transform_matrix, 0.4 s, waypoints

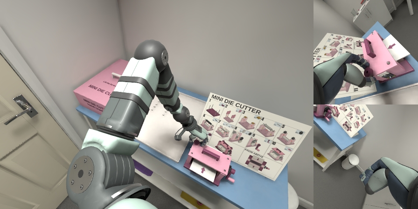R 392 -412 243, -1 0 -100, 94 35 -1, 0, tips 18 37 68, 15 38 104, 5 37 62, -9 34 56. L 466 243 120, 1 0 -100, -66 75 0, 34, tips 12 -16 105, 20 -63 105, 5 -63 105, -8 -34 56. Base. Head 54 46. Camera 101 65 755, 41 57 -72, 81 -58 0
right matrix: -0.352 0.936 -0.006 0.392 0.936 0.352 -0.002 -0.412 0.001 -0.006 -1.000 0.243; gripper: 0.000; thumb: 0.018 0.037 0.068; index: 0.015 0.038 0.104; middle: 0.005 0.037 0.062; ring: -0.009 0.034 0.056
left matrix: -0.750 -0.661 0.008 0.466 -0.661 0.750 0.001 0.243 -0.007 -0.005 -1.000 0.120; gripper: 0.034; thumb: 0.012 -0.016 0.105; index: 0.020 -0.063 0.105; middle: 0.005 -0.063 0.105; ring: -0.008 -0.034 0.056
base: 0.000 0.000 0.000
head: 0.948 0.799

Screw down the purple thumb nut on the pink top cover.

right matrix: -0.346 0.938 -0.011 0.392 0.938 0.346 0.004 -0.411 0.007 -0.009 -1.000 0.244; thumb: 0.019 0.037 0.067; index: 0.014 0.039 0.104
left matrix: -0.523 -0.852 0.017 0.467 -0.852 0.523 0.005 0.244 -0.013 -0.012 -1.000 0.120; gripper: 0.035; thumb: 0.012 -0.015 0.105; index: 0.020 -0.064 0.106; ring: -0.008 -0.034 0.055
head: 0.947 0.799
